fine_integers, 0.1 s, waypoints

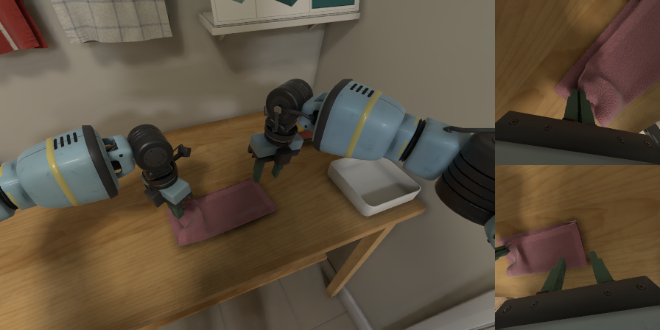R 592 -48 89, 1 16 -99, 43 -89 -14, 45. L 525 175 24, -3 -5 -100, -59 -80 5, 3. Base. Head 0 45. Camera 192 0 522, 71 0 -71, 0 -100 0
59220,-4786,8934,-29166,-6542,-636,4470,52478,17519,2374,29342,-9656,-165,255,0,0,0,-9,7839

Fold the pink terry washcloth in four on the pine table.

59286,-4772,8928,-29154,-6599,-623,4470,52651,17798,3327,29347,-9661,-176,120,-23,-41,-6,-9,7699
